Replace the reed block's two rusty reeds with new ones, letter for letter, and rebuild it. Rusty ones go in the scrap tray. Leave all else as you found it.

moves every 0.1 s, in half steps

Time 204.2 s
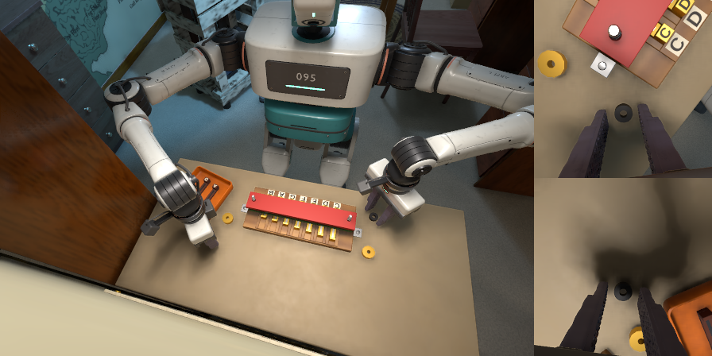C558 R450674313500600500457499590038e410608376 L561674325500600500456500590037e634600343

R500516500 L500518500
R500510498 L500510500
R500504500
hold
hold
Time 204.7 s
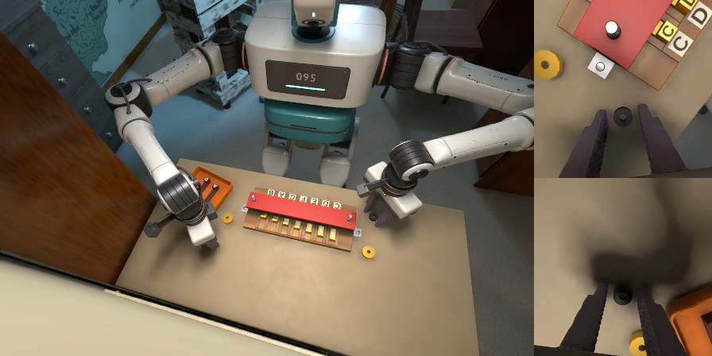C558 R450677313500600500457500590038e409609376 L561677325500600500456500590037e634601343

hold
R500500500500500498463 L500500500500500500463
hold
R500500500500500500500
hold
hold
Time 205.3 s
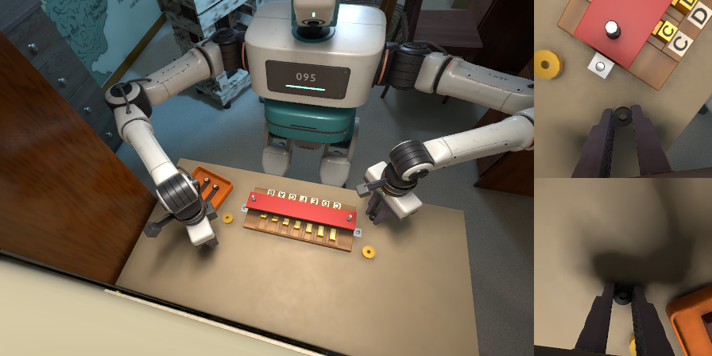C558 R450677313500600500457500590022e409610377 L561677325500600500456500590021e634601343

hold
R500494500 L500494500
R500482500e500482502 L500482500
R507462505500492500500e500478502 L496464499502492500500
R520438513500476500500e502472502 L489444496502476500500
R538426524500466500500 L478430491500466498500
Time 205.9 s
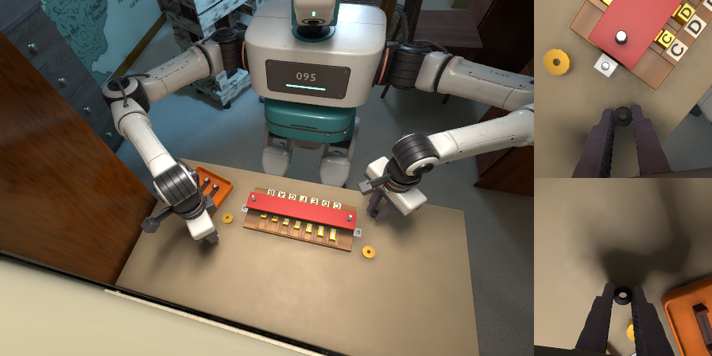C558 R452669315500600500449500586022e409605377 L560669325500600500449499586021e633597343

R558424536500464500500 L463422485500462498500
R569430544500462500500 L453424483500464500500e453452481
R574442549502462500500 L446434480500464500500e449452482
R574454549502464500500 L446448478500462500500e447460482
R569468544502464500500 L448464480500462500500
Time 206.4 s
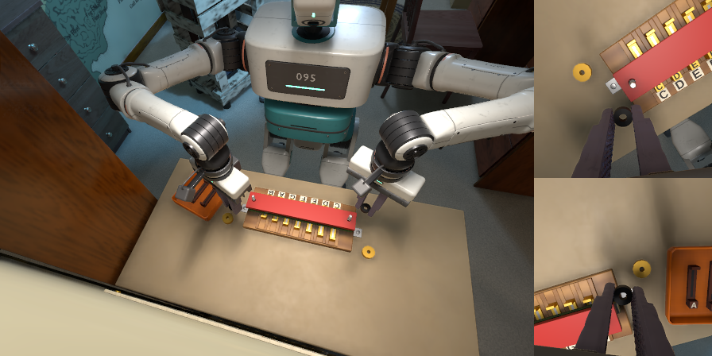C558 R470651327500600499422500563022e414597375 L547650320501600501422500563021e620586338

R556484536502462500500 L457484482498464500500
R543502528502462498500 L468508487498464500500
R527514518500472498500 L483522493500472502500
R513518508 L493522497500486502500
R504514501500498500500 L500516500
